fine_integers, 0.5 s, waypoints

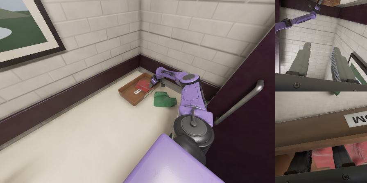R 514 -678 22, 38 1 -93, -1 100 0, 39. L 468 306 240, 7 -99 -8, 100 7 0, 40. Base. Head -46 46. Camera 106 -57 684, 49 -50 -72, -72 -70 0
51354,-67778,2242,-130,27564,58,3852,46844,30592,23989,12197,13042,-11211,4025,0,0,0,-8008,7985

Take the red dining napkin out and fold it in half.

51397,-67864,1982,-185,27625,2,3131,46879,30516,23996,12198,13049,-11211,4025,0,0,0,-7989,7984
